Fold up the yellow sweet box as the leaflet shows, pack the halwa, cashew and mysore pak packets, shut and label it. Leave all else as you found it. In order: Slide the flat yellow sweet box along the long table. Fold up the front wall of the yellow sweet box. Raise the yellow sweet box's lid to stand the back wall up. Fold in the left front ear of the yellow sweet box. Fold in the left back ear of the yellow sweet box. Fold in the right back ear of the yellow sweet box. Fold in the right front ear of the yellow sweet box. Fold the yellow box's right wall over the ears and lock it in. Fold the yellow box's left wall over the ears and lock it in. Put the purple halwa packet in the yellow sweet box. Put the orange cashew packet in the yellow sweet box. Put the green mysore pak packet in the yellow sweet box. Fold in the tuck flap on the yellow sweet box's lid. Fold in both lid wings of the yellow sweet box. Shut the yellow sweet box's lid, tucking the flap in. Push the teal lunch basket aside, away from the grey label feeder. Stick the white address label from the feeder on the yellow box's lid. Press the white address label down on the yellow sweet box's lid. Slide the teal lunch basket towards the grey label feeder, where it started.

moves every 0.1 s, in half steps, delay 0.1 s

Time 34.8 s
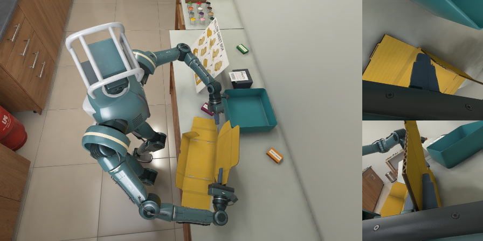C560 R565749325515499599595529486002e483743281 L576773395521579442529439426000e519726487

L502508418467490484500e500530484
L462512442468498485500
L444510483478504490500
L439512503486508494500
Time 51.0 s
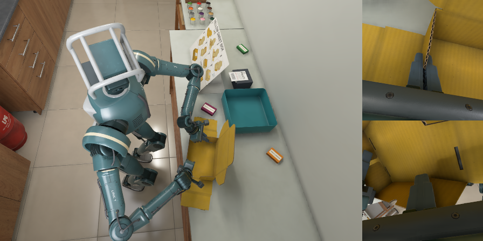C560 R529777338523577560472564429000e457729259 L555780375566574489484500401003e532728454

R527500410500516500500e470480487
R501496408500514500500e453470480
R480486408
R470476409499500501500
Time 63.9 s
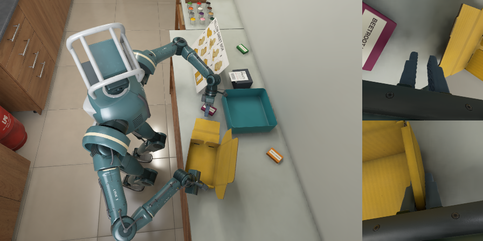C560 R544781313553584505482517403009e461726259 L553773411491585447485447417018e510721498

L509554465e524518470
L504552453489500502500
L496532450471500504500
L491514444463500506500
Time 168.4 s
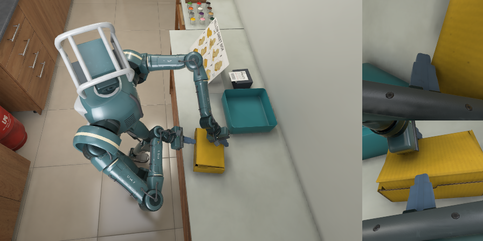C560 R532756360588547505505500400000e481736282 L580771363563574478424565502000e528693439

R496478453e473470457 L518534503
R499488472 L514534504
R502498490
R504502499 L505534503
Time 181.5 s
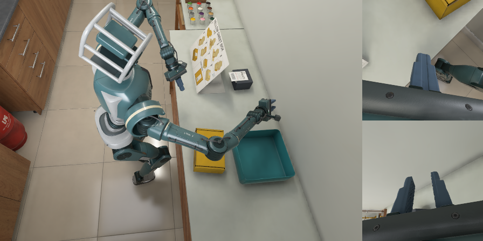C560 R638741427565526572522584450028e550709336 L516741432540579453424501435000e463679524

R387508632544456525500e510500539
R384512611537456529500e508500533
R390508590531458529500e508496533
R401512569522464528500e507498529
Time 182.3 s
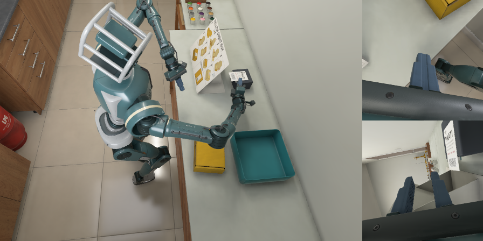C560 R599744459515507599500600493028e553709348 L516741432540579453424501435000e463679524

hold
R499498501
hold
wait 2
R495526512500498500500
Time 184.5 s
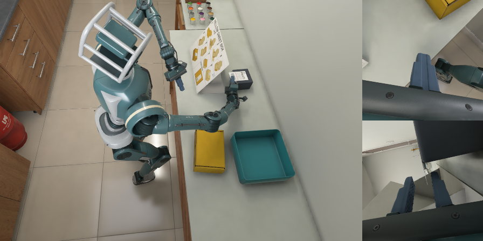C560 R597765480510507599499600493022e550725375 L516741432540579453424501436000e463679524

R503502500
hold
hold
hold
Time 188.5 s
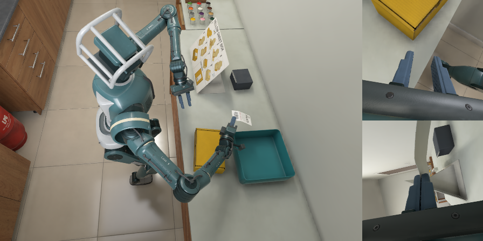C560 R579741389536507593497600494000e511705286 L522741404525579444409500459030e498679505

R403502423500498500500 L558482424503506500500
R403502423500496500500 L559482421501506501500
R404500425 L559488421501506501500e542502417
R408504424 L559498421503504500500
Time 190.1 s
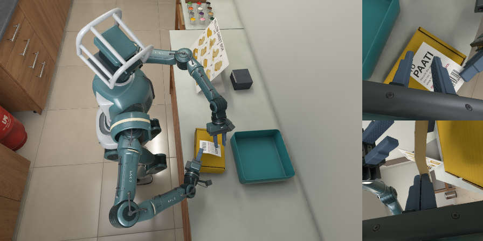C560 R540748350533507594498600493000e463706269 L562742350516583446404500472030e516694445

hold
R501516499500496500500 L503516503
R503534500500492500500 L504532504
R503542500 L504542504
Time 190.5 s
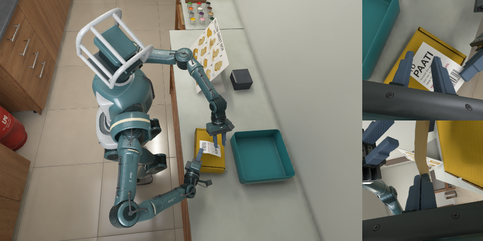C560 R540750350532507595498600493000e467706269 L561744350516583446404500472030e517695446

R500540500 L503540503
R500540500 L500538503
R500538500 L501542504
R500524500 L503552503
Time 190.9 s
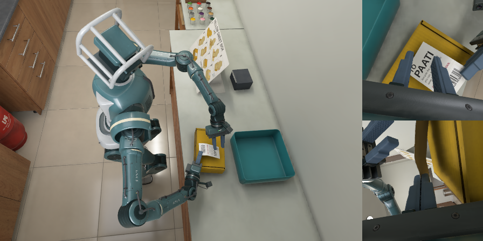C560 R540758350530507595498600493000e474707270 L562753351516583446404500472030e517700446

L501558501e500526494
L497548500
L500532500
L500518500
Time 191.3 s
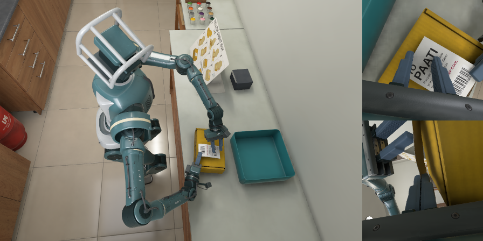C560 R540760350530507595498600493000e474707270 L562764351516583446404500472030e517705446

hold
hold
hold
hold
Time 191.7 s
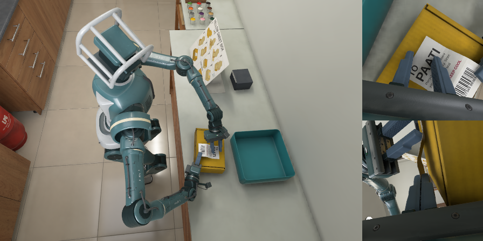C560 R540760350530507595498600493000e474707270 L562765351516583446404500472030e517706445

L499498499
hold
hold
R501500501
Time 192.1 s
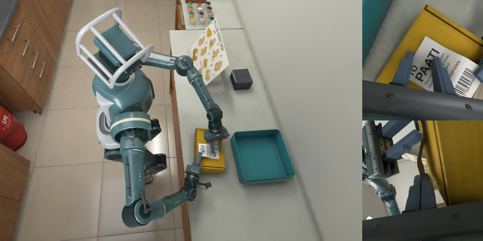C560 R540760350530507595498600493000e474707270 L562765351516583446404500472030e517706445

hold
hold
L500504500
L500508500
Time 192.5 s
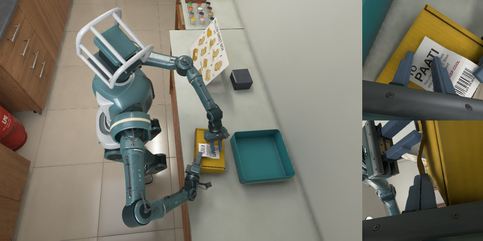C560 R540760350531507595498600493000e475707270 L562765351516583446404500472030e517706445

L500508500
R499498501500498500500
hold
hold
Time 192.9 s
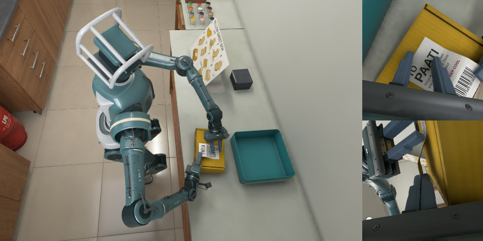C560 R540760349531507595498600493000e474707270 L562765351516583446404500472030e517706445

L501508501
L501512501
hold
hold
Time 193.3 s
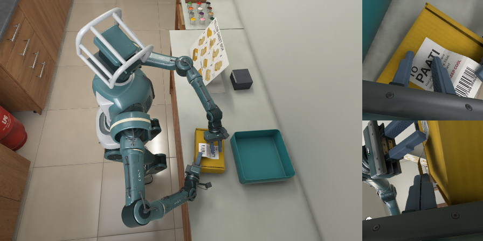C560 R540760350531507595498600493000e474707270 L562766351516582446404500472030e517707445

hold
R493500501
R486500502
hold
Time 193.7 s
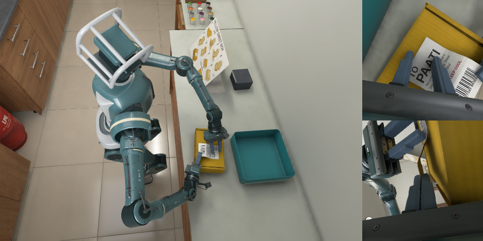C560 R539760350531508595498600493000e473707270 L562766351516582446404500472031e517707446

hold
hold
R496494501501498499514
R496492501
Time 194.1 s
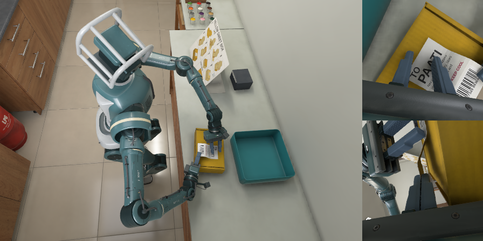C560 R538760350531507595498600493006e473706270 L562766351515583446404500472030e517707446

R499492499
R500494494
R492494470e483490496
R483492445 L501502501
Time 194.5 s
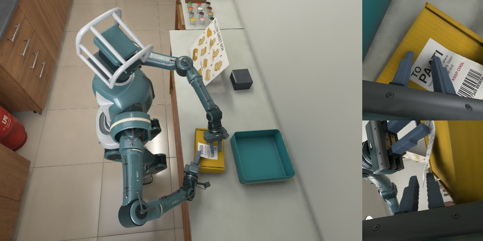C560 R538758348530507595498600493014e470706269 L562766351516583446404500472030e517707445

R478482436 L500482500
R481470439 L496460501
R483458445 L474462501
R484456452501500501500 L454482503
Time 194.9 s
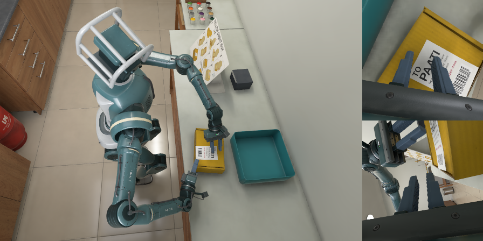C560 R533752335530507595498600493014e459702269 L560760351516583446404500472030e517703447

R490472471 L443496502e501468523
R496490490 L446500502
R501498499 L459512502
L476524503
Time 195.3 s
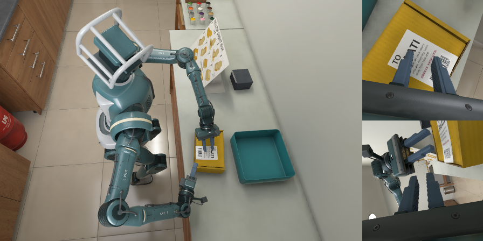C560 R532749331530507595498600493014e455701269 L549761352516583446404500472030e518697451

L490534501
L497534500
L500522500
L500508500
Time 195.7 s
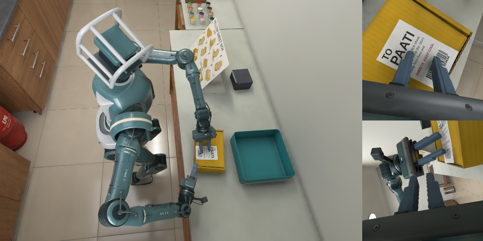C560 R532749331530507595498600493014e455701269 L547766352516583446404500472030e518700451

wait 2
L504506502
L510506502
L514506504
L514506504
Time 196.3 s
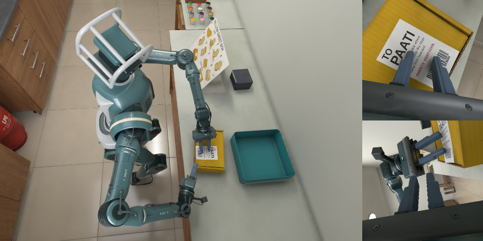C560 R532749331530507595498600493014e455701269 L548766352516582446404500472030e518701451

L511506503
hold
hold
L504502502
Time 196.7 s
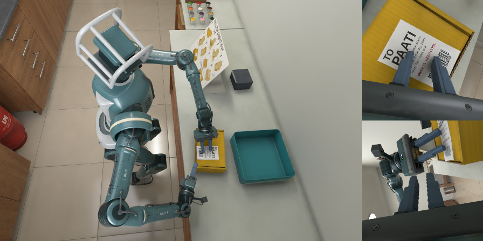C560 R532749331530507595498600493014e455701269 L549766352516582446404500472030e518701451

L504500502
hold
hold
L500500500
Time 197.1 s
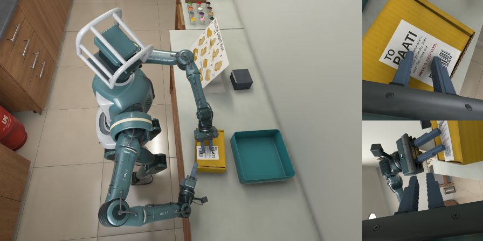C560 R532749331530507595498600493014e455701269 L550766352516583446404500472030e518702451

hold
L500500500
L504500502
L510500502
L513502502
L511502503
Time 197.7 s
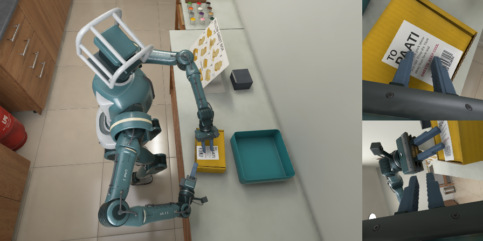C560 R532749331530507595498600493014e455701269 L551766353516583446404500472030e518702451

L507502502
hold
hold
L507494496
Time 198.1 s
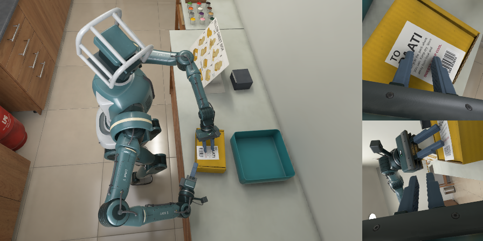C560 R532749331530507595498600493014e455701269 L552766353516583446404500472030e518703451

L513486494
L519490488
L522500489e497506476
L516514491
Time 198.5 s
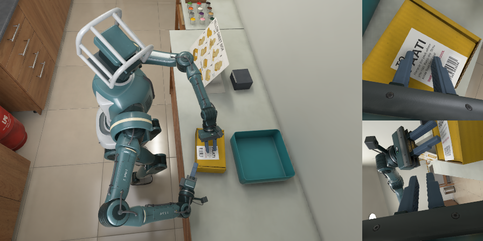C560 R532749331530507595498600493014e455702269 L556765351516583446404500472030e517703448

L507520496
L500516500
hold
hold
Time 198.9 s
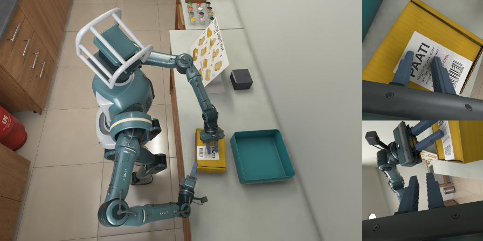C560 R532749331530507595498600493014e455702269 L557766351517582445404501472030e517705447

hold
L496498501
L487486501
L469484498500500497500
L453490496501500492500
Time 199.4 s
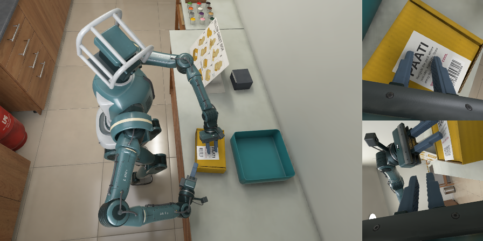C560 R532749331530507595498600493014e455702269 L555765351516583446404501472030e517702449

L458506497e498468504
L473516500
L489522499
L496520498
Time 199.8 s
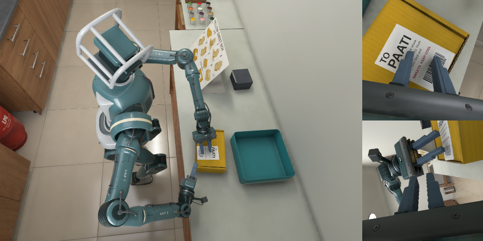C560 R532749331530507595498600493014e455702269 L548766350519582446404504472030e517698449

L500516500500500500500
hold
hold
R535496491492508491514 L497470505503500500530
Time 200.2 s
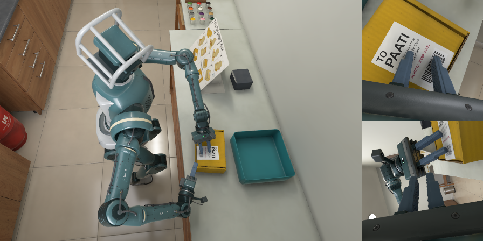C560 R532749331530507595498600493014e455702269 L548767350519581445404504472030e517699449

R568490480486516481500 L494426514
R579486475482518476500 L489408539e496438549
R579486475482520476500 L479424570e493440576
R579486475482520476500 L474436588e487448591
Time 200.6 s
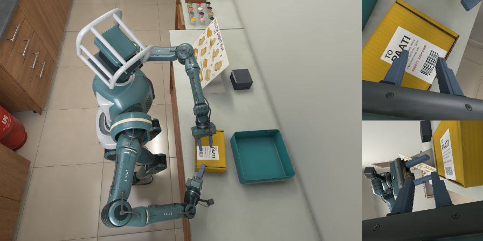C560 R545747327541512590510598483028e459703269 L546753356520582446404504471054e516688459

R579486475483520478500 L472444592e480454598
R578484474481520479500 L474452598e474464600
R577484472481520479500 L475464602500502500500e468478603
R577482472480520480500 L479476606e463490605
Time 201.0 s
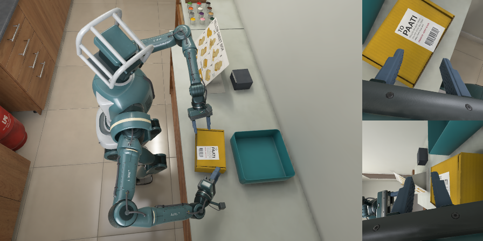C560 R562744321556515582522592468028e465705269 L540742376520582446404504471060e511680481

R577480469480522480500 L482486609e455498606
R577478469480522480500 L483488611e449502602
R577480469478520482500 L482488612
R577478469478520482500 L481490611
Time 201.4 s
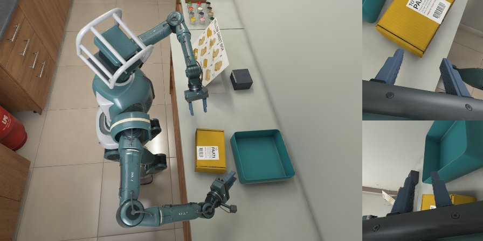C560 R579739315570517570529582451028e472705270 L536738400520582446404504472060e500680503

R570480470480520483500 L484492602
R544488480488514489500 L490494565
R515496492496506496500 L496498525
hold
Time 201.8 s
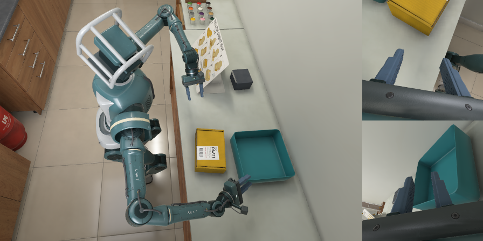C560 R591736311579517559530573438028e476705270 L533736417520582446404504472060e491684515

hold
hold
hold
R501500499
R506498498497500497500
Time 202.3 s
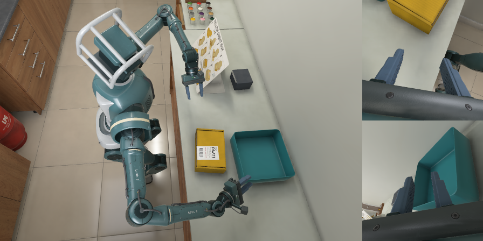C560 R591736310579517559530573438028e476705270 L533736417519582446404504472060e491684515

R513494497495504494500
R523490493491506492500
R533486489488510489500
R543482486482512486500
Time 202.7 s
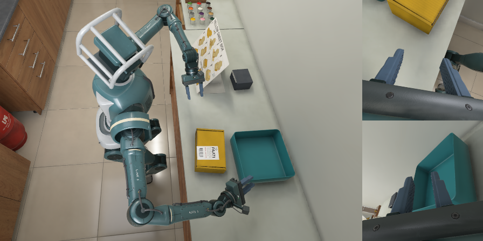C560 R595735309582516556532568434028e479705271 L533736417519582446404504472060e491684515

R551478482478516485500
R556474479477518483500
R559474477473520484500
R561476475468522485500
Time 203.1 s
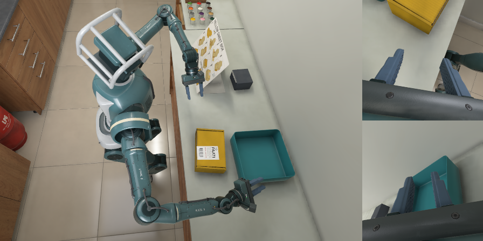C560 R606730305589514543530553421028e486705272 L533736417519582446404504472060e491684515

R564476475465522488500
R562478477462522493500
R561480478460522498500
R558484484459522502500e550488523
